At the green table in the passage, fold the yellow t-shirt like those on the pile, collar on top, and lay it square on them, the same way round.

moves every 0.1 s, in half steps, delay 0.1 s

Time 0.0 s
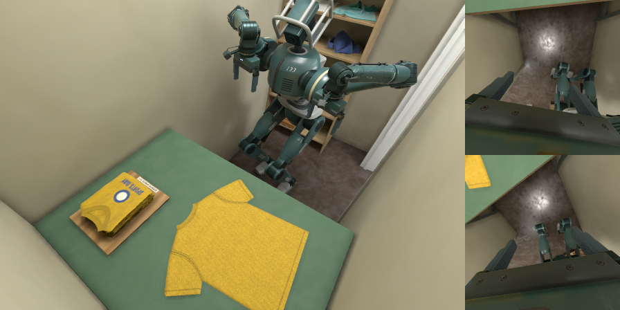C546 R519635482501600501441500581110e512592556 L593648434500600499440500580110e664605458

hold
E500510
E500536
E500568
E500594
E500601
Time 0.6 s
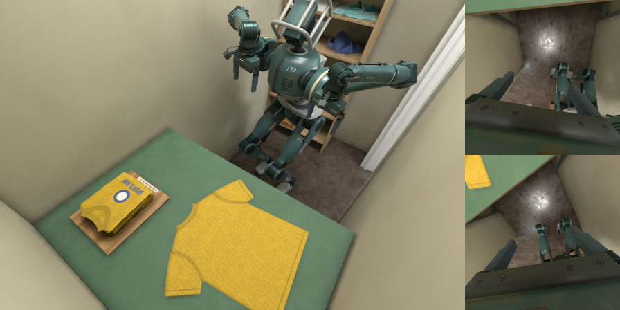C546 R519635482501600501441500581110e512592556 L593648434500600499440500580110e664605458

E500588
E500557
hold
hold
hold
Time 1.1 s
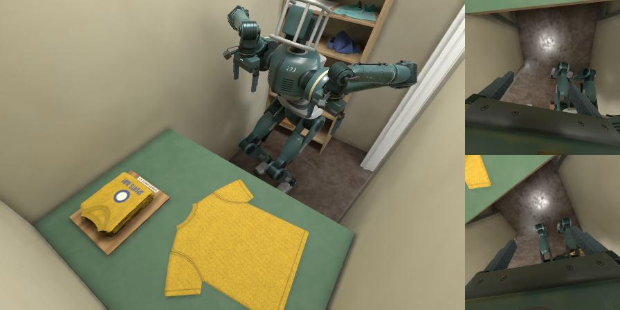C546 R519635482501600501441500581110e512592556 L593648434500600499440500580110e664605458

hold
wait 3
R500494500 L500494500
R500486500e500486500 L500486500e500486500
R500476500e500474500 L500476500e500474500
R500468500e499464501 L500468500e501466499
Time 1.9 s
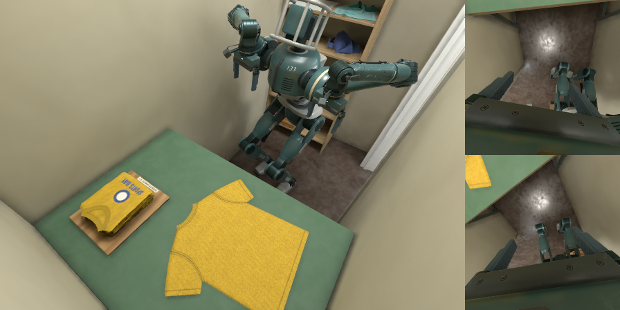C546 R519633482501600501441500581110e512591556 L593646434500600499440501580110e664604458

R500460500e500460500 L500460500e500460500
R500452500e501458499 L500452500e499456501
R500450500e501458499 L500452500e499456501
R500454500e501458499 L500454500e499456501
R500460500e500460500 L500458500e500458500
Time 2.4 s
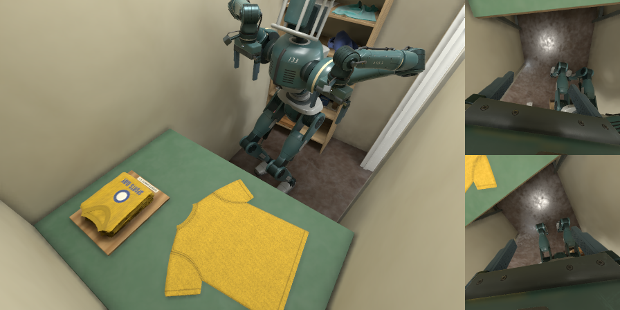C546 R519620482501600501441500581110e512580556 L593634434500600499440501580110e664593458

R500460500e500460500 L500460500e500460500
R500458500e500460500 L500458500e500460500
R500460500e500460500 L500460500e500460500
R500460500e500460500 L500460500e500460500
R500462500e500460500 L500462500e500460500
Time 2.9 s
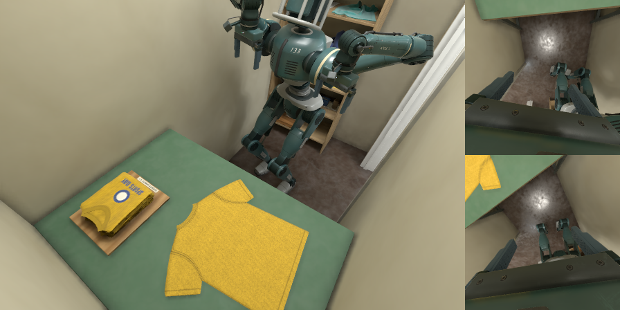C546 R519609482501600501441500581110e512569556 L593622434500600499440501580110e664582458

R500464500e500460500 L500464500e500462500
R500460500e500460500 L500460500e500460500
R500460500e500460500 L500460500e500460500
R500460500e500460500 L500460500e500460500
R500462500e500460500 L500462500e501462499
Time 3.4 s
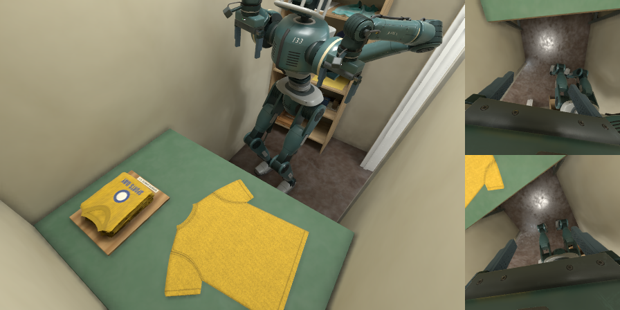C546 R519598482501600501441500581110e512558556 L593612434500600499440501580110e664571458

R500462500e500460500 L500462500e500460500
R500462500e500460500 L500462500e500460500
R500458500e500460500 L500458500e500460500
R500460500e500460500 L500460500e499460499
R500460500e500460500 L500460500e500460500
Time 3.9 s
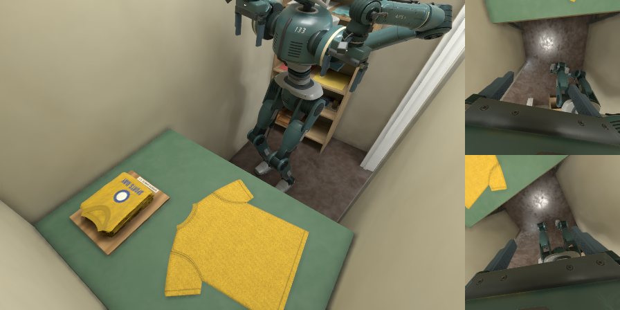C546 R519587482501600501441500581110e512547556 L593600434500600499440501580110e664560458

R500460500e500460500 L500460500e500460500
R500460500e500460500 L500460500e500460500
R500464500e497460500 L500464500e501462499
R500472500e496460501 L500472500e503464497
R500480500e496470501 L500480500e501474499
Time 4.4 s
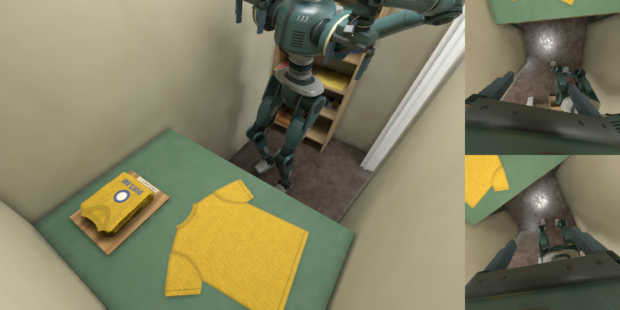C546 R519577482501600501441500581110e512536556 L593590434500600499440500580110e664549458

hold
R500498500
hold
hold
L500498500
E500499
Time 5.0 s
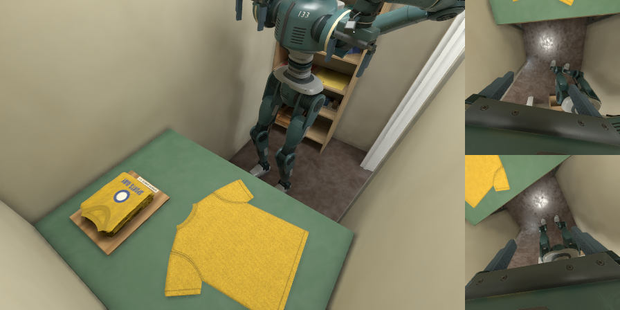C546 R519575482501600501441500581110e511532556 L593588434500600499440500580110e664546458

E504488
E513462
E524429
E533402
E537391
E534399
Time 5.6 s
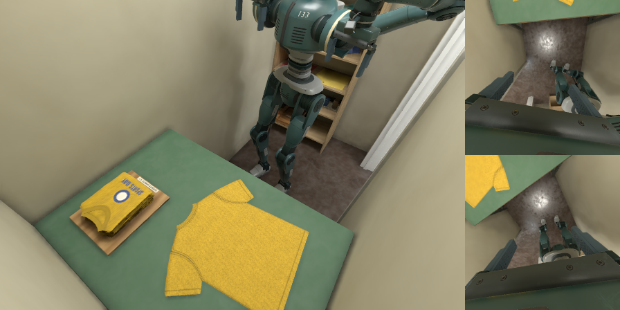C546 R519575482501600501441500581110e511532556 L593588434500600499440500580110e664546458

E525427
hold
hold
hold
hold
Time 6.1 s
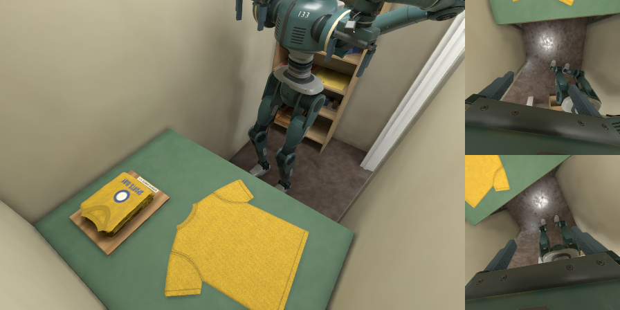C546 R519575482501600501441500581110e511532556 L593588434500600499440501580110e664546458

hold
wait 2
B504500500
B516500500
B532500500
B545500500
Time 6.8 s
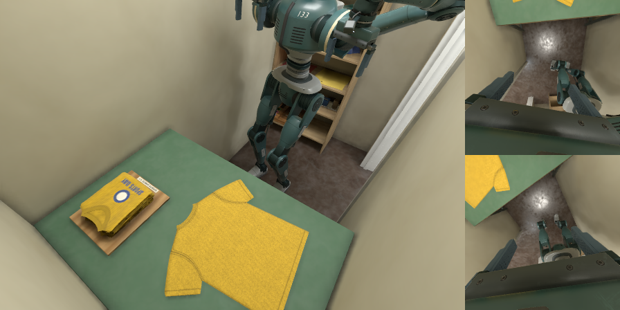C546 R518575481500600501441500581110e509532554 L592588433499600499440501580110e662546456

B552500500
B552500501
B544500501
B530500500
B514500500
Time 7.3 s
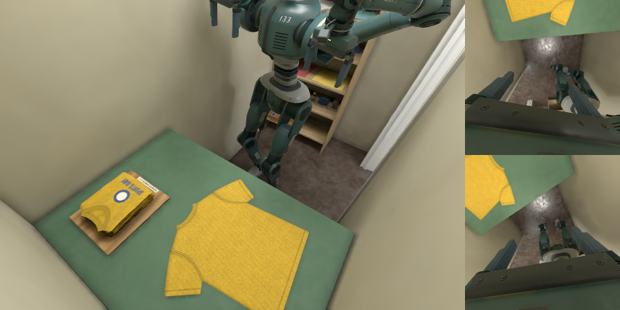C546 R496575465501600501441500581110e489532539 L570589417500600499440500580110e641546441

hold
hold
hold
hold
hold
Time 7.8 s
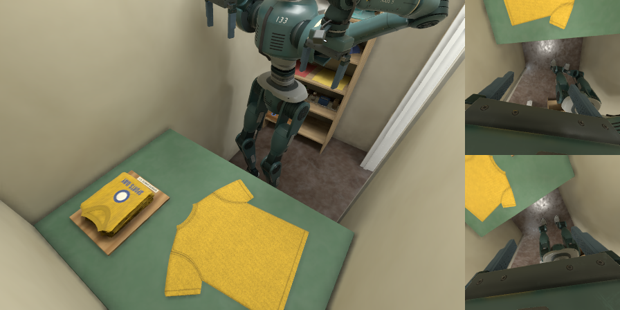C546 R494575463500600501441500580110e486532537 L568588416500600499440501580110e639546439

hold
hold
hold
L499502498
L497504495498500501500
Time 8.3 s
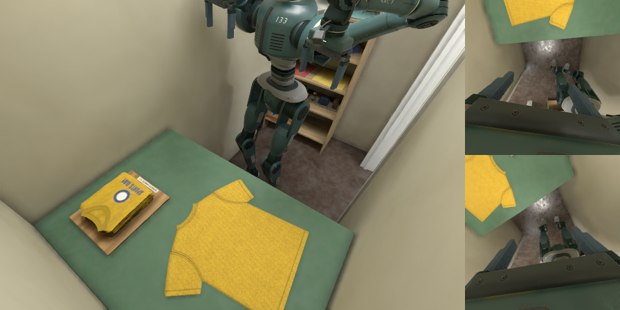C546 R494575463501600501441500580110e486532537 L568588415500600499440501580110e638546439

L496506493496498505500
L494510490494496506500
L492512486492496507500e505502504
L490514483491498508500e506500506
L486516480490498510500e509504504
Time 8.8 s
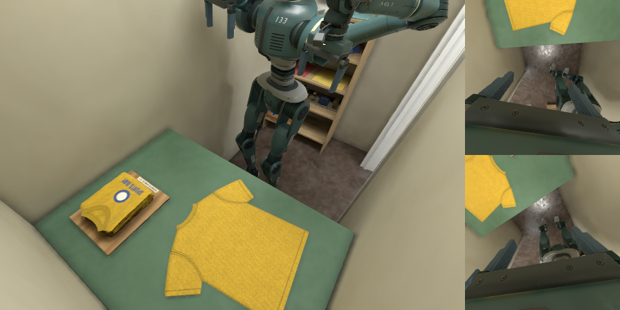C546 R494575463501600501441500580110e486532537 L567591413496600495438502579110e639547439

L485518478489496513500e508508502
L483520475487496514500e511510503
L481520474486498515500e511512503
L478520473484498516500e513512502
L477520472481498520500e514514504
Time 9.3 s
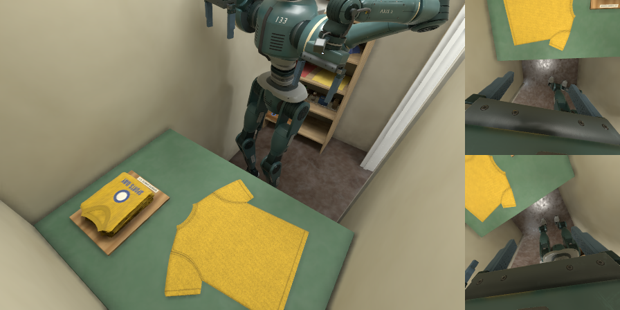C546 R494575463501600501441500580110e486532537 L562596407485597483436503577110e642549440

L474520474482500522500e516514505
L471518477482504524500e512516505
L466516480482506524500e515518503
L462514485481506527500e515520503
L457510490480508530500e515520503
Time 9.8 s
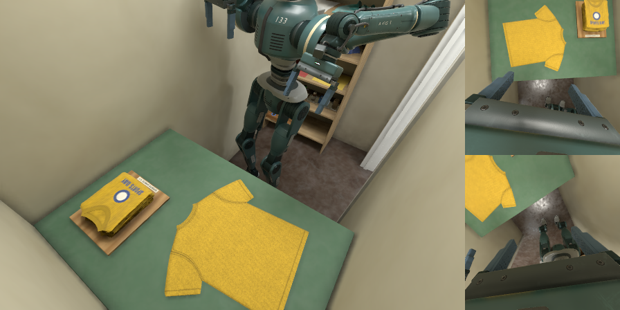C546 R494575463501600501441500580110e486532537 L555601400465588468437503577110e645553441

L454506496481512531500e514522501
L450504505482516533500
L446502514484520537500
L445498524484522537500
L446496531486522536500
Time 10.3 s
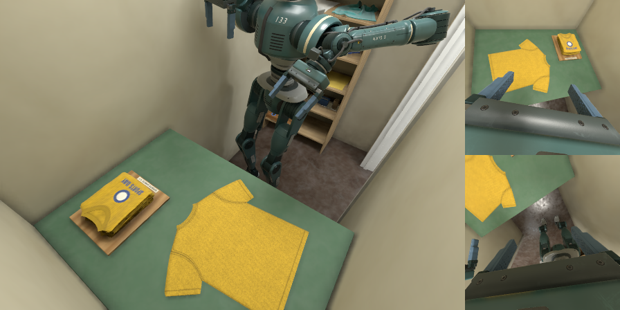C546 R494575463501600501441500580110e486532537 L542603400436566461447499585110e649559440

L448496534488522532500
L453500531490522527500e495526480
L458506528491522521500e489522476
L462510526494520517500e490524474
L465514524494518515500e484526472
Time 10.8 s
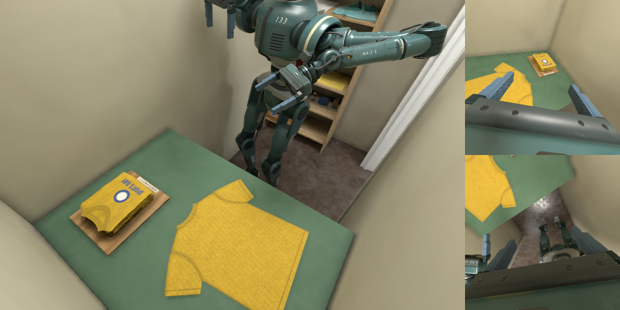C546 R494575463501600501441500580110e486532537 L528603408414542471467497594110e648567436

L469520522495518512500e482524473
L470526524496518509500e481526471
L471528526496518509500e481528471
L473532529497518506500e480530472
L476538534498520505500e481532474
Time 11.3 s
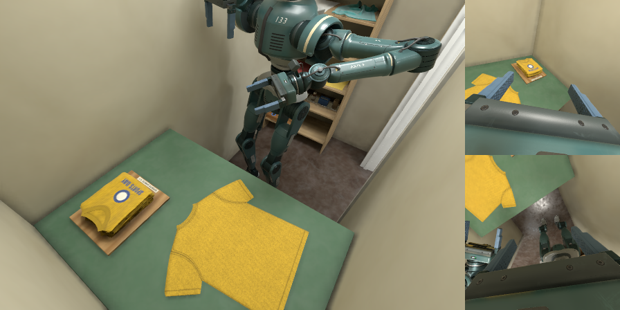C546 R494575463501600501441500580110e486532537 L519609415406531485484499599110e644574428

L477542541498522504500e479534475
L479546544498522501500e475534475
L476552543498518501500e474544474
L466558526498504504500
L466546480498478504500
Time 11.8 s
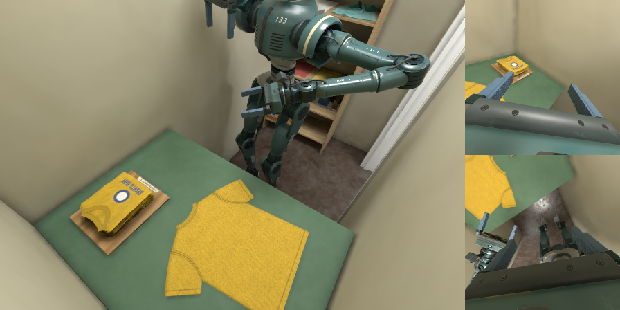C546 R494575463501600501441500580110e486532537 L512621426404528503503500600110e637584420

L480532440497456495500
Re500500500 L503536425499448482500e484536493
L525552431500450468500e491536496
L545570442502456455500e487530498
L557576463504468447500e488528500
